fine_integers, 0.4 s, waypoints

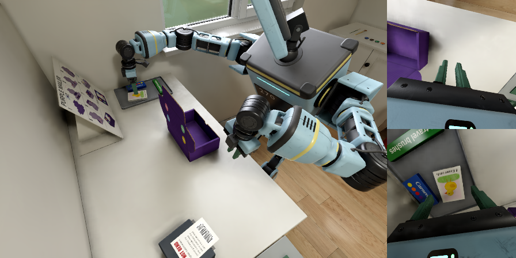R 598 -543 893, -1 -1 -100, 36 93 -1, 90. L 527 131 967, -1 -17 -99, 11 98 -17, 20. Base. Camera 872 386 1512, -40 -56 -72, -81 59 -1
59801,-54298,89294,-5722,-30848,161,9004,52696,13076,96734,-1777,-31221,2710,1986,0,0,0

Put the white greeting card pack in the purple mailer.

59789,-54361,84046,-5863,-30873,269,9005,52721,13085,96716,-1774,-31218,2710,1986,4,4,1
